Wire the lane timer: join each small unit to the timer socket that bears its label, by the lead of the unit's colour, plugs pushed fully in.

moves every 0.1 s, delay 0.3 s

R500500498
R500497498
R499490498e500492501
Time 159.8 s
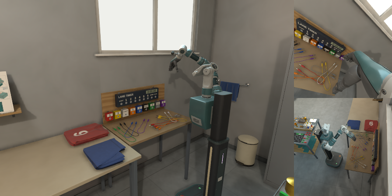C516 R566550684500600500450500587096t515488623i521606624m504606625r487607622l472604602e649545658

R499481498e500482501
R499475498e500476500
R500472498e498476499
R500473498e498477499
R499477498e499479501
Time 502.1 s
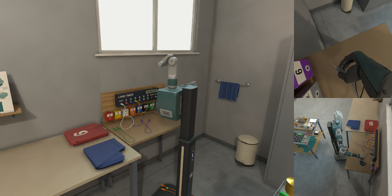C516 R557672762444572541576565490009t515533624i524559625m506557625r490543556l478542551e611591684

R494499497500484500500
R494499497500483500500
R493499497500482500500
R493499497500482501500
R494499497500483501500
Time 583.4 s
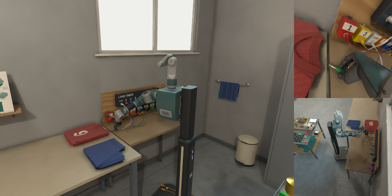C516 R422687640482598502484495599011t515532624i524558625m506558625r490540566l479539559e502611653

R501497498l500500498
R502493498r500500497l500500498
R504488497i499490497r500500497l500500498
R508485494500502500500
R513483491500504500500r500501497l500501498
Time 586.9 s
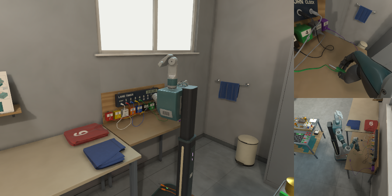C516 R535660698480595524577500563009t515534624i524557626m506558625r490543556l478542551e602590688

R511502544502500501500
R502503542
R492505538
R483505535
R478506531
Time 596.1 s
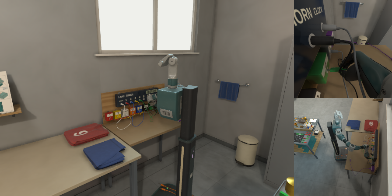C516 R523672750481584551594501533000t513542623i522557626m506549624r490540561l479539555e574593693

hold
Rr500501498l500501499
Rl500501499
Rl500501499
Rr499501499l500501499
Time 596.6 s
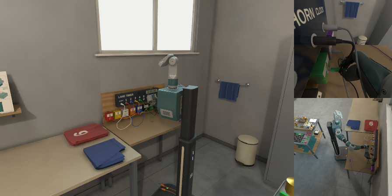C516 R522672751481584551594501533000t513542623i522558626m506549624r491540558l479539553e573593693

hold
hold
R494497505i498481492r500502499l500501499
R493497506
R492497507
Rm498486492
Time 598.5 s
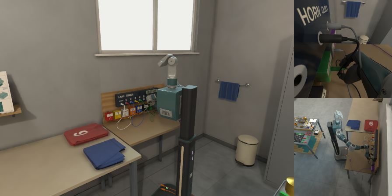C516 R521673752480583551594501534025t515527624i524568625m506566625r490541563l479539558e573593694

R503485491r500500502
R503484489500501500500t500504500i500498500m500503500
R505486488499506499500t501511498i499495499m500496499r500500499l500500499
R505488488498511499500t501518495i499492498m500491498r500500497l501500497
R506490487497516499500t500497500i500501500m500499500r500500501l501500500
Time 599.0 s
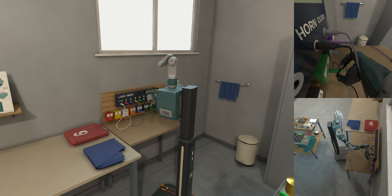C516 R523667749480583552594501534032t515525624i524568625m506576625r490541566l479539560e577591693

R506490487498519499500m500497501l500500501
R507490487498519499500t499488503m500499501r500500502
R508491488498519500500
R508491489498520500500t500499500
R508491489497520500500
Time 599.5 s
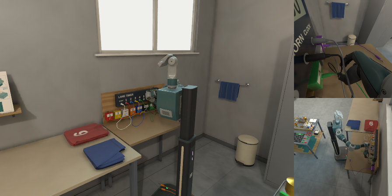C516 R526662743496586552600501507027t515526624i524567625m506570625r490540566l479539559e574590694

R509491489497519500500
R509492489498519500500e495498501
R510492489498519500500
R510491490498519501500
R511492490498520501500
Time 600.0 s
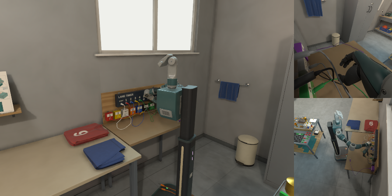C516 R532658737513588546596501472028t515526624i524568625m506569625r490540566l478539559e571590694

R511493490498520501500
R511493490498519501500
R511493491498519501500
R512493491499519501500
R512493491499519501500e500484499
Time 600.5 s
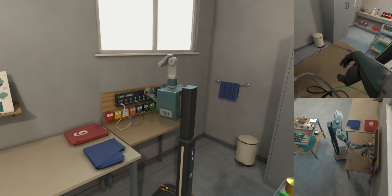C516 R537654732526590536580501441028t515525624i524568625m506569625r490540566l478539559e572590694

R513494491499519502500e502485500
R513494492499520502500
R514495492498520502500
R514495492498519502500
R514496492499519502500
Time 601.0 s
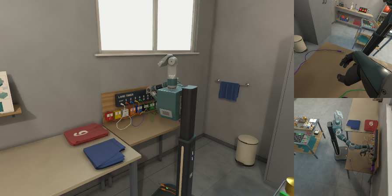C516 R544652728533591523555501417028t515525624i524568625m506569625r490540566l478539559e574584693

R514496492500519502500
R514496492500519502500
R515496492500519502500
R515497492500519502500
R515498492500519502500
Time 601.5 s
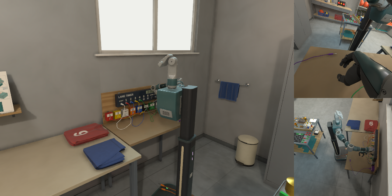C516 R551650724535593509523501403028t515525624i524568625m506569625r490540566l478539559e583585693

R515498492500519502500
R516499492500520502500
R516499493500520503500
R516499493500519503500
R516500492501519502500
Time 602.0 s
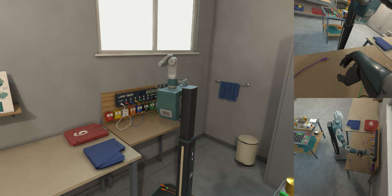C516 R559649721533594497488501401028t515525624i524568625m506569625r490540566l478539559e596587690

R516501492501519502500
R516501493501519502500
R515502493501519502500
R515503492501519502500
R516503492502519502500
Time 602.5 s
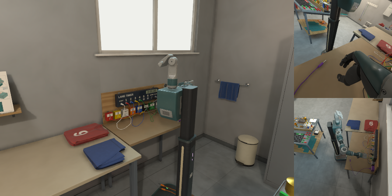C516 R567650717526596487455500411028t515525624i524568625m506569625r490540566l478539559e610589684

R516503492502520502500
R516504493502520502500
R515506493502519501500
R515506493502519501500
R514506492502519501500e522509478
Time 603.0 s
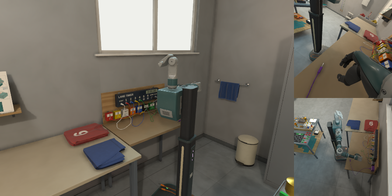C516 R575652714517597482427500432028t515525624i524568625m506569625r490540566l478539559e624592675

R514507492502519501500
R514508493502519502500
R514509493502519501500
R513509493503519501500
R512510493503519500500
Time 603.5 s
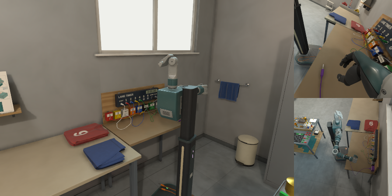C516 R582656711508598481408500461028t515525624i524568625m506569625r490540566l478539559e636596663

R512511493502520500500e516507473
R510510494502518500500
R506506496502511501500
R502502498501504500500
hold
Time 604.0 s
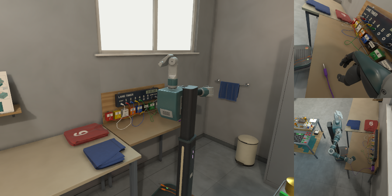C516 R588662708501599483400500494028t515525624i524568625m506569625r490540566l478539559e645598649

hold
hold
hold
R498499499
hold
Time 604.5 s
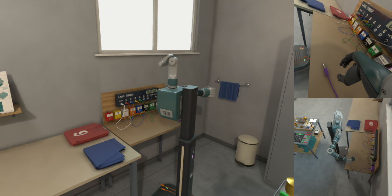C516 R589662708501599484400500498028t515525624i524568625m506569625r490540566l478539559e646598648

hold
R499500499
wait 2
R503505497501508500500
R508510495502516500500
R510512493502520500500e511505474
R509512494503519500500
R508514495503519499500
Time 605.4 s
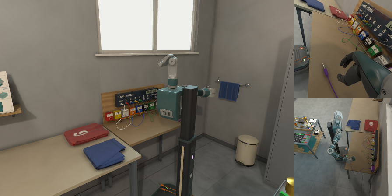C516 R589664708499599484400500505028t515525624i524568625m506569625r490540566l478539559e648598644

R508514495502520499500
R506514495502520499500e506498481
R506514495502519499500e505500482
R505513495502516499500
R504512496502513499500
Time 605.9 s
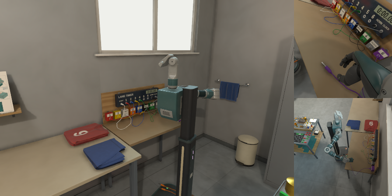C516 R594671705495599489408500539028t515525624i524568625m506569625r490540566l478539559e653598632

R501507498501508499500
hold
hold
hold
hold
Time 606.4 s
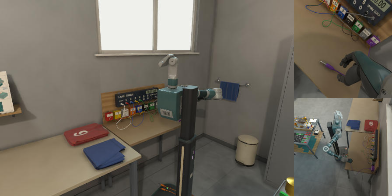C516 R596676704494600493420500559028t515525624i524568625m506569625r490540566l478539559e654596628

R492505493t500502500i500499500
R485511488t501508498i500496499m500497499r500500499l501500499
R482516486500501500500t500502500i500499500m500499500r499500500l501500500e499502504
R484518487t500499500i500501500
R489518491500501500500t499496501m500500501r500500501
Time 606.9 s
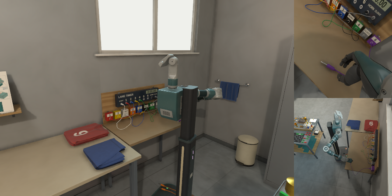C516 R594679702495600493419500559025t515528624i524567625m506568625r490540566l479539559e654596628

R494517495500501499500
R497512498
R498507499
R499503499
hold
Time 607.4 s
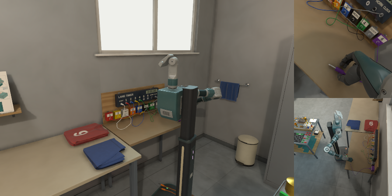C516 R589687698495600493420500561026t515527624i524567625m506567625r490540566l479539559e653596632

hold
R499501499500499500500t500505500i500496500m500496500
R499501499501498501500
Ri500496500m500496500
R500501498500499501500t500504500i500495500m500496500
Rt500504500
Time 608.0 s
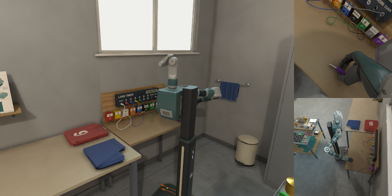C516 R589688698494600494420499560022t515529624i524566625m506565625r490540566l479539559e653597631

Ri500495500m500496501
Rt500499500i500495500m500501501
Rt500501500i500499500m500501500
R499502499500500500500t501509498i499498499m500498499r500500499l500500499
Rt502517495i499495498m500494498r500500497l500500497
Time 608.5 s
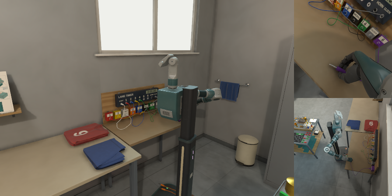C516 R589688698493600494419498559013t515533625i524560626m506560625r490540566l479539559e653598630

Rt502522492i498491496m500491496
Rt502519493r500500497
R499500499500499500500t502519493i498490496m499491496r500500497l501501498
R499496499500495500500l501501498
R499491500499490499500r500500497l501501498e499510499
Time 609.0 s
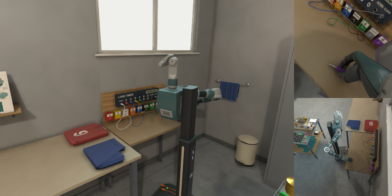C516 R589688698493600495419498559010t515535624i523559625m506560624r490540564l479539557e653598630

R498487500498485499500i499490497r500500497l500500498e498508504
R498487500498482499500e497505509
R497488500498480498500r500501497l500500498e495504515
R498489501498480498500
R497489500498480498500
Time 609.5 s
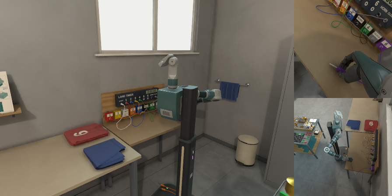C516 R589684698495600492411500545010t515535624i524559625m506560624r490540559l479540554e653601631

R497489500498481498500m500491497r499501499l500501499
R497489500498481498500
R497489500499481498500e493500518
R497489500499481497500r500501499l500501499e492500519
R496489500499481497500e492497519
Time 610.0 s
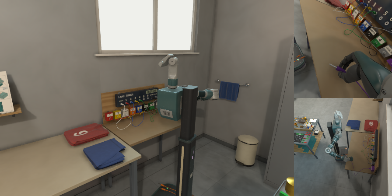C516 R588679698503599488401504511010t515535624i524559625m506560625r490541557l479541552e650600640

R496489499499481497500e491496520
R496489499499481497500e491495519
R497489499499480497500e490497519
R496489500499480497500
R496489500500481498500
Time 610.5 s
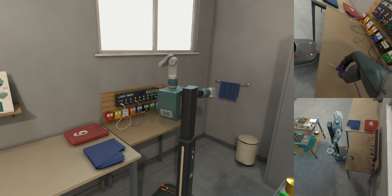C516 R587673698511599489403508477010t515535624i524559625m506560625r490542556l478542551e646598648

R496490499500481498500
R496490498500481497500
R496489499500481497500
R496489499501481497500
R495489499501481497500e491501512
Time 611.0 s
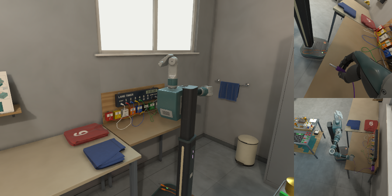C516 R586668698519598494418512444010t515535624i524559625m506560625r490542556l478542551e641596656

R495490499501480497500
R496490499501480498500
R496490499501481498500
R495490499501481498500
R495490499502481498500
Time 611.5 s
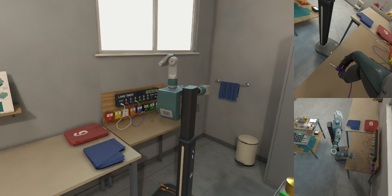C516 R584663699524597504443517420010t515535624i524559625m506560625r490542556l478542551e637595662

R495490499502481498500
R495490499502481498500
R495490499502481498500
R495491499502481498500
R495491499502481498500
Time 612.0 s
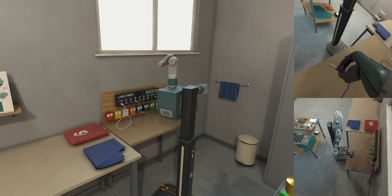C516 R582657699524596515474521406010t515535624i524559625m506560625r490542556l478542551e633593666

R495491500502480498500
R495491500502481499500e495503504
R494491499502481499500
R494491499503481499500
R495491500503481500500
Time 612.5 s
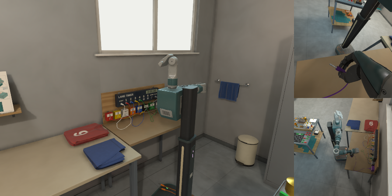C516 R579653700520594527509525404010t515535624i524559625m506560625r490542556l478542551e631592669

R495492500502481500500
R495492500502481500500
R494492501503481500500
R494492501503480500500
R494492500503480500500
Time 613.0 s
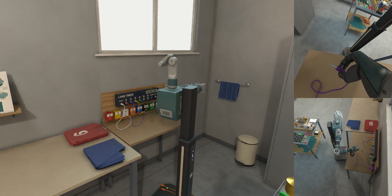C516 R576649701510593536541529414010t515535624i524559625m506560625r490542556l478542551e630592671

R494493500502481501500
R494493501502481501500
R493493502503481501500
R493494501503481501500
R493494501502481502500
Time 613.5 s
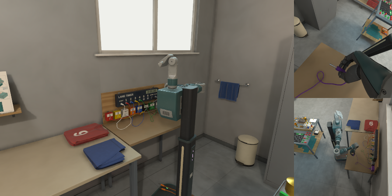C516 R572645702495591541568533434010t515535624i524559625m506560625r490542556l478542551e630592670

R493493502502481502500t501518493m499490495r500501500
R491492504502481502500e503504496
R486491505502481502500
R479489507502481502500
R472488510502480502500
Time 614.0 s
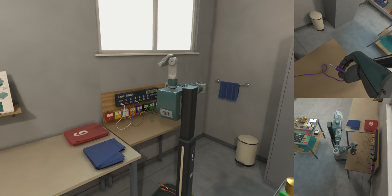C516 R568642704478589540585538463010t515535624i524559625m506559625r490543556l478542551e631592669

R466488513501480502500
R463489515501481503500
R461492516501481503500
R460495517501481503500
R460498518501481503500
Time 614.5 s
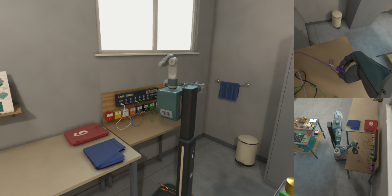C516 R554636709462587532591541495010t515534624i524559625m506559625r490543556l478542551e625591675

R461500519501481503500
R462503520501481503500
R465505520501482503500e481496510
R478504513500488502500e489496505
hold
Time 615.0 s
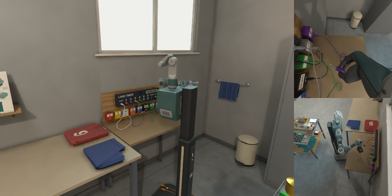C516 R533635719449584517585545526010t515534624i524558625m506559625r490543556l478542551e612588683

hold
hold
hold
hold
hold
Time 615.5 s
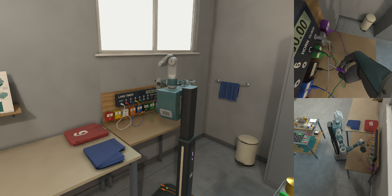C516 R525636723446583510579547538010t515534624i524558625m506559625r490543556l478542551e609587685

hold
hold
R486504509500492501500
R473509521500485502500
R469513526500484503500
